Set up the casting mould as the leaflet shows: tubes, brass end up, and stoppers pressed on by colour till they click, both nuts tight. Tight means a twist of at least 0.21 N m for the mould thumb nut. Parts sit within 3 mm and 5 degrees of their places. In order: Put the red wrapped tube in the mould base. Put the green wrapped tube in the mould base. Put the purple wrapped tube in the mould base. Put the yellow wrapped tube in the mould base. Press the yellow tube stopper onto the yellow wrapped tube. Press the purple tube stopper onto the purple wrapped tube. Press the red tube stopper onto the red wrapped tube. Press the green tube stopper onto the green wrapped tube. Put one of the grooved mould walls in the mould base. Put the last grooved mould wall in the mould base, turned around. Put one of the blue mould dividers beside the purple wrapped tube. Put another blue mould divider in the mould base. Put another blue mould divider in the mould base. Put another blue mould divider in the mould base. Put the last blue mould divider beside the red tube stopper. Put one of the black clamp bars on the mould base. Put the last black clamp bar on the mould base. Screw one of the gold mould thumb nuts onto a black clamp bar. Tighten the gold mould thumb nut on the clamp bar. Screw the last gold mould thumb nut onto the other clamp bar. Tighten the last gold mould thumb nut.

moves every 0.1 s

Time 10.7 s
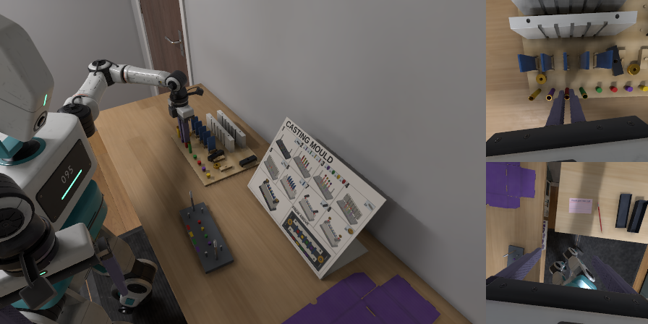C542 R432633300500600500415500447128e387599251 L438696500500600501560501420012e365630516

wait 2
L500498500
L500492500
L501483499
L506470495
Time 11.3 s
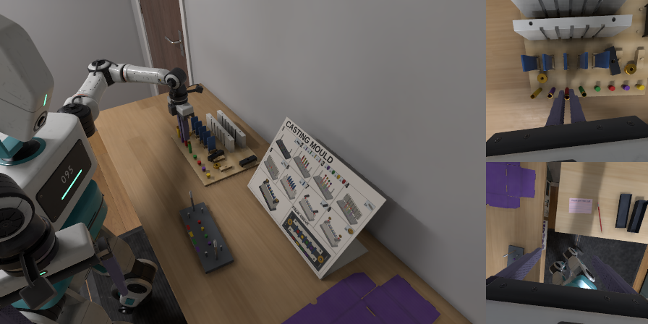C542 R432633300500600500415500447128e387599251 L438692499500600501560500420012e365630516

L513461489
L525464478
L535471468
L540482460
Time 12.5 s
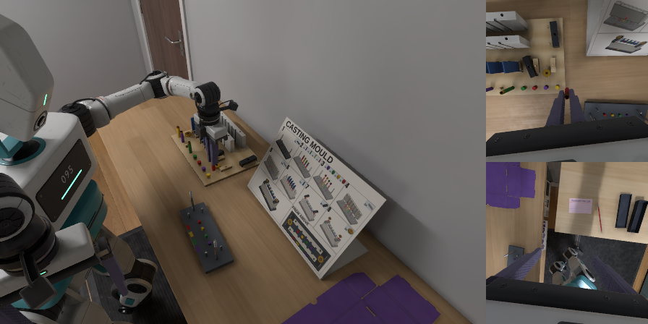C542 R432633300500600500415500447128e387599251 L473680443500600501560501420012e425632496

L497509439e529501470
L492509439e526500469
L488508440
L484509444
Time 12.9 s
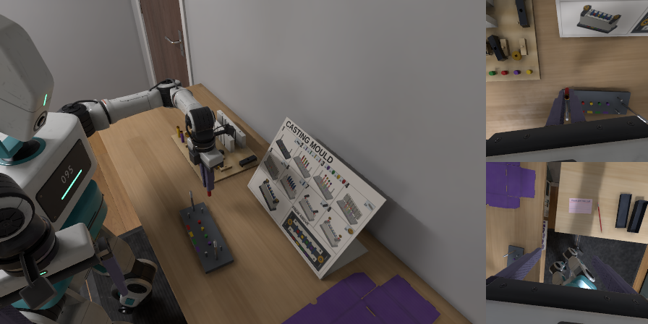C542 R432633300500600500415500447128e387599251 L470684416500600501560501420012e437632481

L482510449
L486511464
L492511481
L496507492
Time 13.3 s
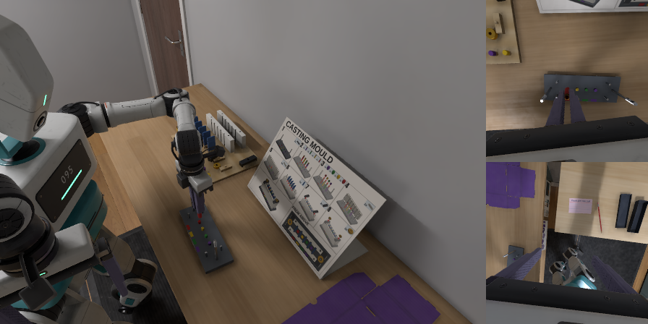C542 R432633300500600500415500447128e387599251 L464688399500600501560501420012e443634470

hold
hold
hold
L500505501
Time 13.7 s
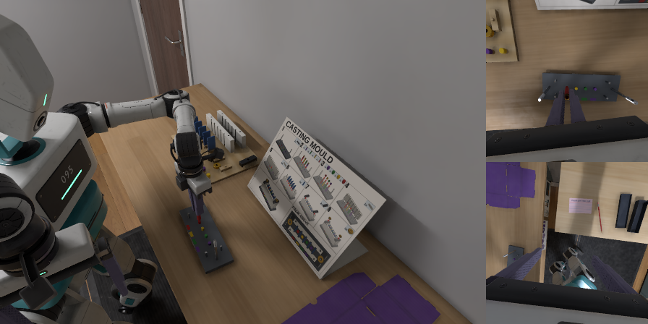C542 R432633300500600500415500447128e387599251 L464689399500600501560500420012e443635469

L499510500
L499510500
L500509500
L500509500
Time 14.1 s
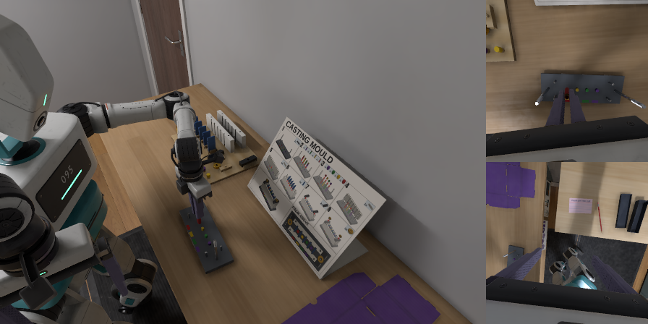C542 R432633300500600500415500447128e387599251 L463694399500600501560500420012e443637470

L500508500
hold
L500503500
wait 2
L500501500
L501499501
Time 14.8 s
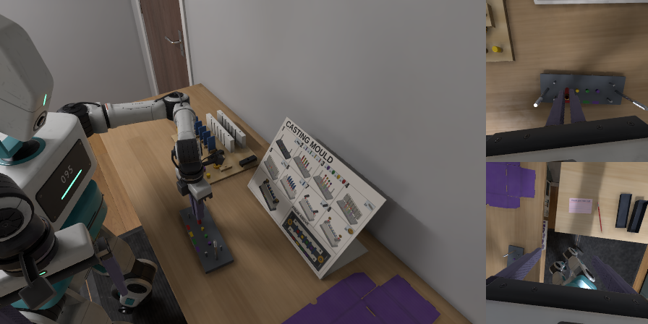C542 R432633300500600500415500447128e387599251 L464694399500600501560500420012e443638470

hold
hold
L501499500500500499514
L501499500500500499507
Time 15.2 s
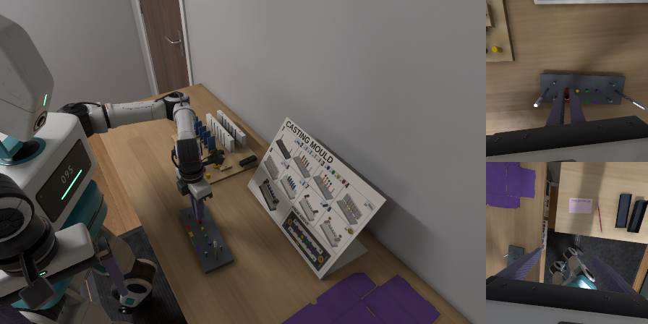C542 R432633300500600500415500447128e387599251 L464694399500600500560500420014e443638470

hold
L500499500
hold
hold
L500499500
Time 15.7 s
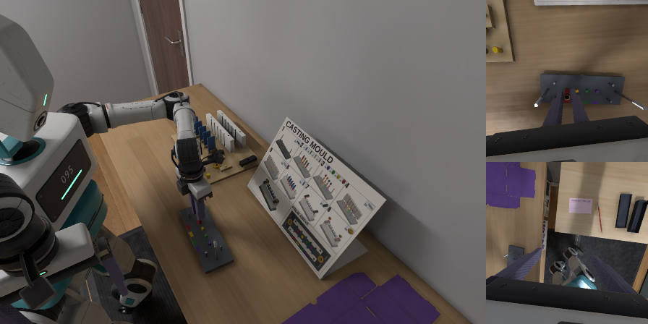C542 R432633300500600500415500447128e387599251 L464694399501600500560500420019e443637470

L500492500
L499484501500500500504
L499474504e500482502
L498466509500500500503e497470506
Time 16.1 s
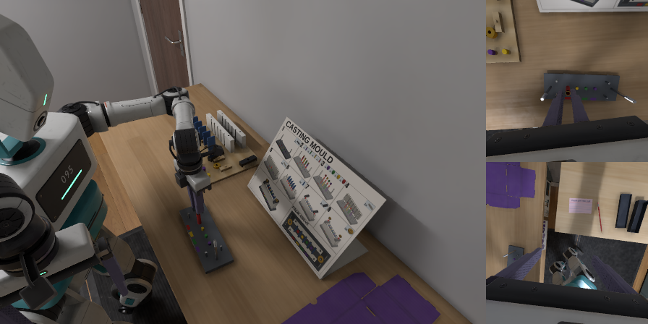C542 R432633300500600500415500447128e387599251 L464685400501600500560500420021e443633471

L495466523e490474519
L492472538e480475533
L490483550e472484542
L488494556500501501504
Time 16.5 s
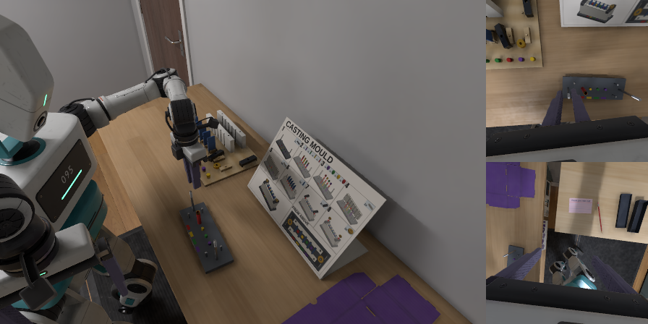C542 R432633300500600500415500447128e387600251 L460675418501600500560499420022e434623484

L488503559
L488508559500500501505
L488509559
L488509559
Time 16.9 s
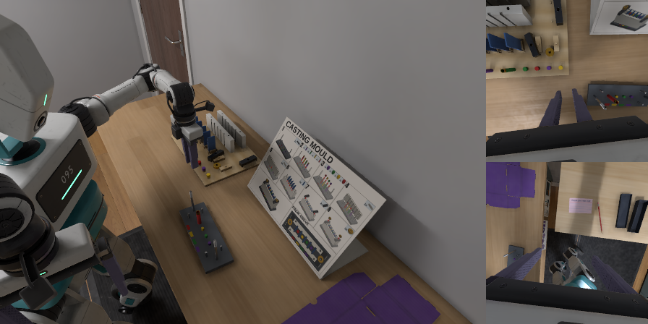C542 R432633300500600500415500447128e387600251 L454678444501600499560499420027e415627503

L488510559
L488509559
L487509559
L488509558501500500504
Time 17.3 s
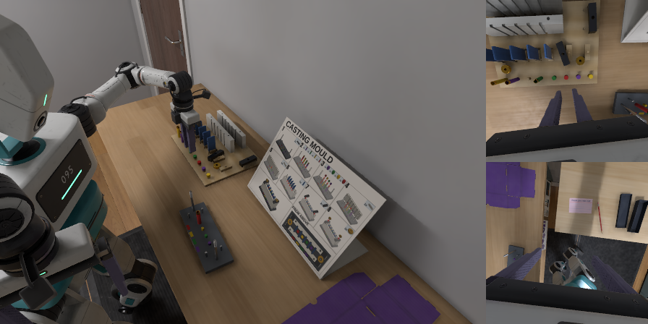C542 R432633300500600500415500447128e387600251 L448682471501600499560499420027e392631514

L489510556
L490511551
L493512536
L496512520501500500497
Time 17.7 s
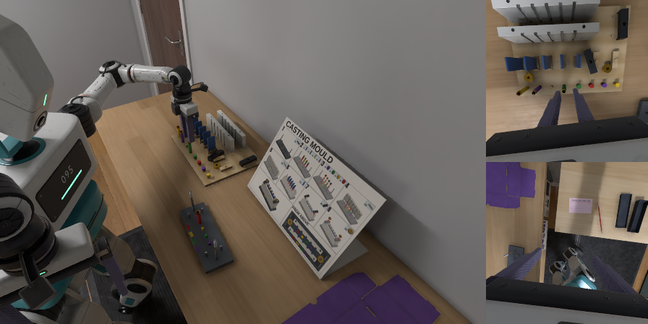C542 R432633300500600500415500447128e387600251 L444687489501600499560499420031e375631516

L499507508
L500502502
hold
hold
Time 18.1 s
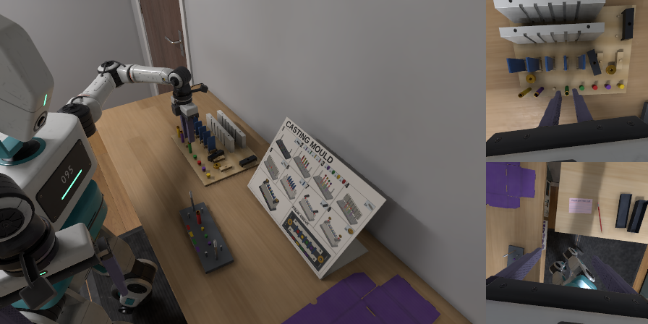C542 R432633300500600500415500447128e387600251 L444688491501600500560500420028e374631516

hold
hold
L498507499500500501500
L497514498
L498517499
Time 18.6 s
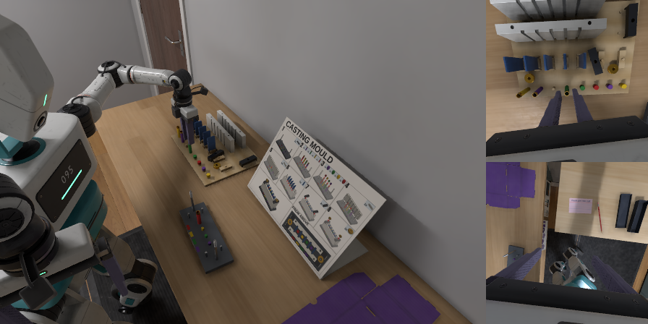C542 R432633300500600500415500447128e387600251 L444691490500600500560500420028e374631516

L500516500500499500472
L500510500
hold
L500500500
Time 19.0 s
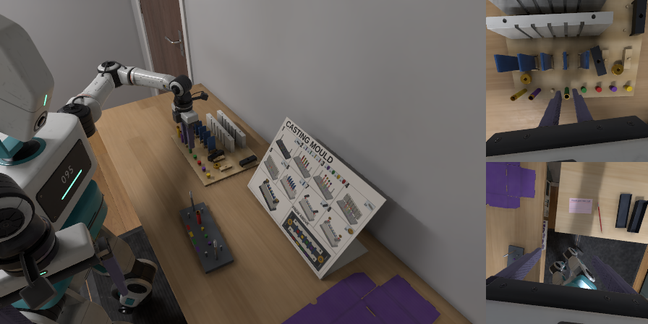C542 R432633300500600500415500447128e387599251 L443696490500600500560500420022e373631516

hold
hold
L500498500
L500492500
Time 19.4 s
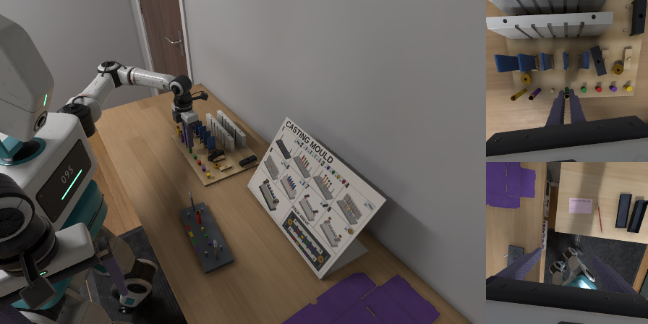C542 R432633300500600500415500447128e387600251 L443695490500600500560500420012e373631516

L502486498
L508481491
L516480480
L523486467
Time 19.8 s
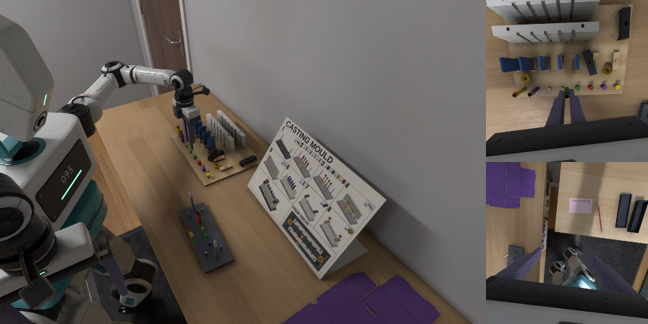C542 R432633300500600500415500447128e387599251 L447688486500600500560500420012e379631516

Re500500500 L530493457e549498491
L531497451
L529498449
L525501447
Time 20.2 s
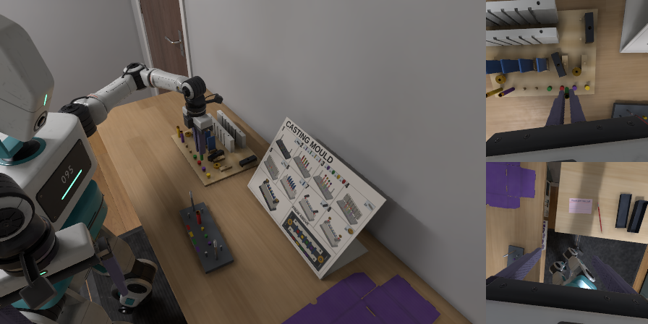C542 R432633300500600500415500447128e387599251 L460686465499600501560501420012e402630510

L523500446
L521500445
L517499444
L513499443e538495466
